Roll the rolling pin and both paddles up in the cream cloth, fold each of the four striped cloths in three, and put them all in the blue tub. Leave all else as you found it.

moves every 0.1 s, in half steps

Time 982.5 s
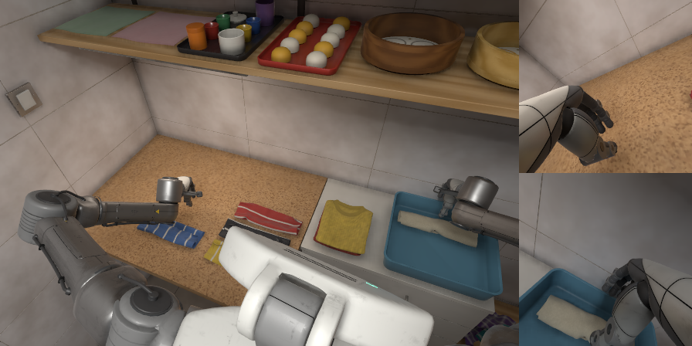C545 R643714423494599509546494589068t512509634i524593635m507593635r488593632e647633312 L422726451499600510507510401022t515468634i526430635m506430635r489456571e374635360

R499498498
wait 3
Rt500499500i501501500
Rt499495501i501506502m500503501r500493499
Rt498489501i501513501m500510501r499470488
Rt498484499i500513500m500516500r500453463
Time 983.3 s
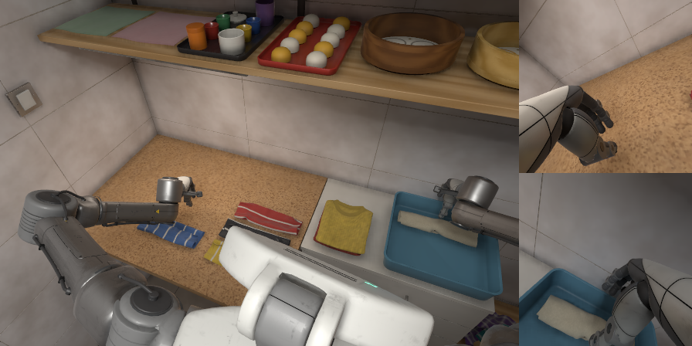C545 R643714423494599509546494589074t511506634i525597637m507595636r488588631e647633312 L422726451499600510507510401022t515468634i526430635m506430635r489456571e374635360

Rt498486498i500512498m500516499r501461446
Rr502483455
hold
hold
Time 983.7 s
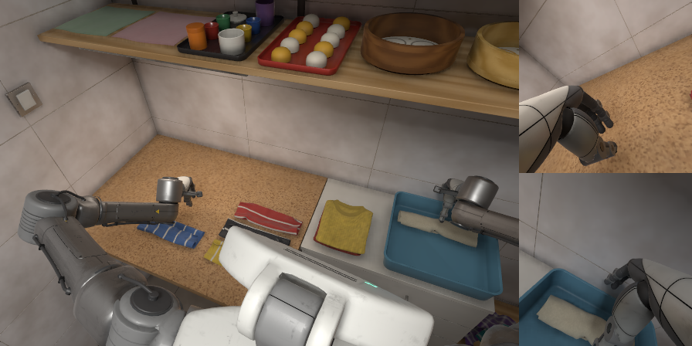C545 R643714423494599509546494589104t509490633i525611635m507612635r489543575e647633312 L422726451499600510507510401022t515468634i526430635m506430635r489456571e374635360

Rr500500498
R490496499498496501500t501507501i500495500m500496500 L500494496500504500500t499503500i500497500m500497500
R475492500498492501500t502510501i500491500m500492500 L500488488498510501500t499507500i500493500m500493500
R454488501497488499500t502512501i500489500m500490500e491484521 L501480481494518501500t498510500i500490500m500491500
